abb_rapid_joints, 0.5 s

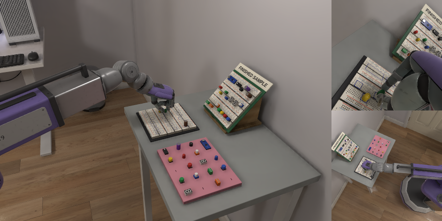R joints -38 94 118 -18 -53 30, 643 427 839, 11 7 -99, 96 25 12, 0, tips 16 38 122, 16 60 122, 7 33 79, -8 29 71, -17 31 63. Torso joints 480. Camera 597 -387 1379, 5 83 -56, 100 -7 -1
MoveAbsJ [-38.3,94.2,117.6,-18.3,-53.4,29.9], vmax, fine, tool0;
g_MoveTo 0.0;
Set_thumb [15.6,38.5,121.6];
Set_index [16.1,59.9,121.8];
Set_middle [6.6,33.4,78.7];
Set_ring [-8.0,29.4,71.1];
Set_little [-17.0,30.8,63.3];
Set_torso [480.0];

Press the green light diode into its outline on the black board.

MoveAbsJ [-39.0,93.7,118.7,-21.1,-54.1,34.2], vmax, fine, tool0;
Set_thumb [15.7,42.1,120.4];
Set_index [16.1,57.8,121.8];
Set_middle [6.6,33.1,78.6];
Set_ring [-8.2,29.2,69.9];
Set_little [-16.2,31.1,64.5];
